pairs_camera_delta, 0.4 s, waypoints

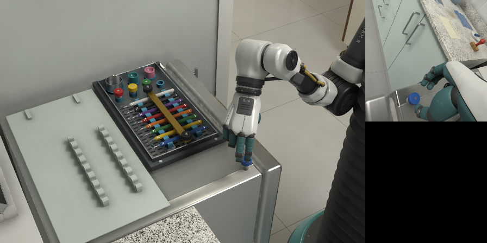R 150 66 1174, 1 75 67, -28 64 -71, 37, tips 15 21 124, 23 73 125, 6 73 125, -10 40 66, -22 39 60. Base. Camera 901, -1 -75 -67

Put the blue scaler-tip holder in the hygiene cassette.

position x=+2 y=+14 z=+12 rotation rx=+0.0 ry=+0.1 rz=+0.0 grip=+1 thumb thumb_x=+0 thumb_y=+0 thumb_z=+0 index index_x=+0 index_y=+0 index_z=+0 middle middle_x=+0 middle_y=+0 middle_z=+0 ring ring_x=+0 ring_y=+0 ring_z=+0 little little_x=+0 little_y=+0 little_z=+0 | base forward=+0 left=+0 turn_left=+0.0
